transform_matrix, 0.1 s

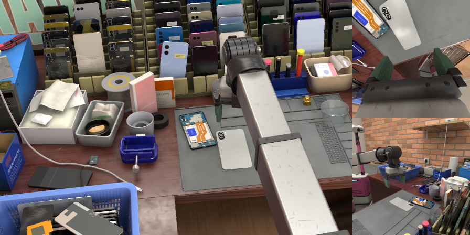R 521 707 145, 0 0 -100, 51 -86 0, 94. Camera -433 4 1052, 57 55 -61, 66 -75 -7
matrix: 0.857 0.515 -0.003 0.521 0.515 -0.857 -0.001 0.707 -0.003 0.000 -1.000 0.145; gripper: 0.094

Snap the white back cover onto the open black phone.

matrix: 0.760 0.649 -0.003 0.525 0.649 -0.760 -0.003 0.717 -0.004 0.001 -1.000 0.108
